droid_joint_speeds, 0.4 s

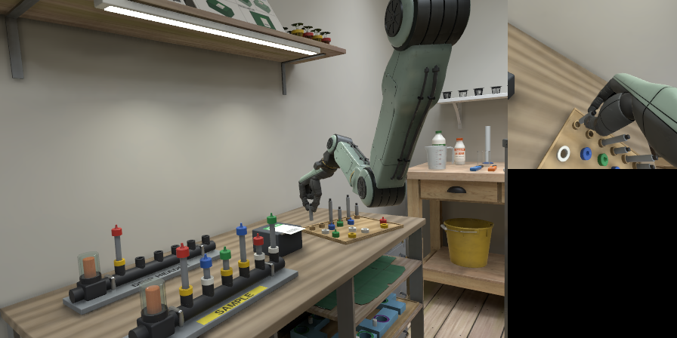R joints 63 27 85 20 -77 -30, 458 -542 95, 4 -3 -100, 86 -51 5, 0, tips 20 43 148, 22 71 149, 8 52 86, -13 48 77. Torso joints 655. Base. Camera 102 762 378, 40 -91 -10, -92 -40 -6

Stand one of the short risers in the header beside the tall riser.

[-0.26, -0.06, 0.50, -0.13, -0.37, 0.31, 1.00, 0.000, 0.000, 0.000, 0.000, 0.000, 0.000, 0.000, 0.000, -0.015, 0.000, 0.001, -0.010, 0.000, 0.000, 0.000, 0.000]
